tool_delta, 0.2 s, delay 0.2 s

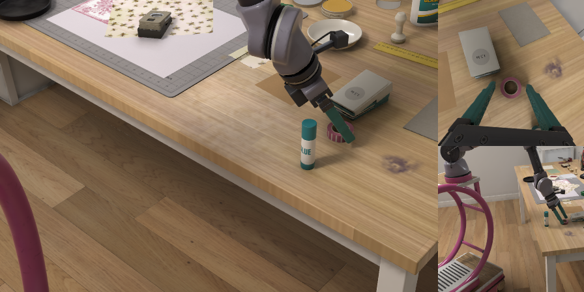R 183 752 1020, 49 86 14, 27 0 -96, 68. Camera 778, -3 61 79, 100 5 0

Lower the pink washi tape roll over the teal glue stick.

R495501508500500500500
